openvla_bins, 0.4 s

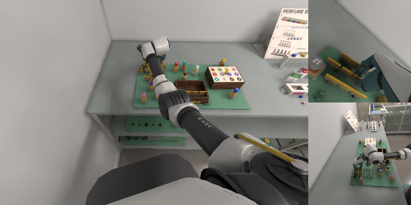R 18 -239 815, 0 57 82, 1 -82 57, 0, tips 15 39 124, 24 54 125, 7 54 125, -10 40 63, -21 39 57. Base. Camera 579, 1 -57 -82

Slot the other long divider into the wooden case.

130 113 104 128 128 128 0 128 128 128 128 128 128 128 128 128 128 128 126 128 128 127 128 128 128
